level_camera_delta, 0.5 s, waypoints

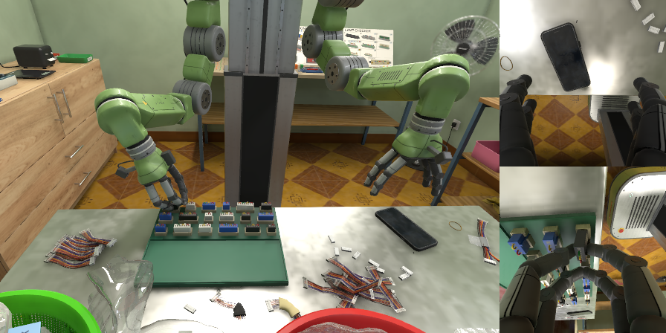R -164 443 555, 39 92 2, -1 -2 100, 7, tips 18 -12 145, 18 12 143, -18 5 145, -18 -4 146. L 381 373 552, 0 100 0, -100 0 -5, 126, tips 18 74 147, 18 -74 147, -18 -74 147, -18 74 147. Base. Camera 490, 2 51 86, 100 -4 0

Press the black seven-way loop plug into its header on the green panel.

R497498501501500499493t500527485i500464479m500465474r500536472 L499501497500500500500 B500500500
